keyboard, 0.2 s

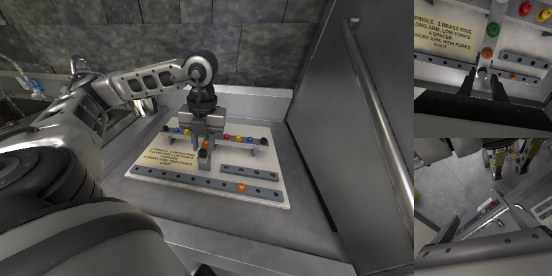R 324 117 -136, 0 100 0, -77 0 64, 110. L -11 269 300, 0 100 0, 98 0 -21, 35. Base. Head 40 38. Camera 412, 0 62 79, 100 0 0

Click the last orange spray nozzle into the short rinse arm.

L> d12 r20 s7
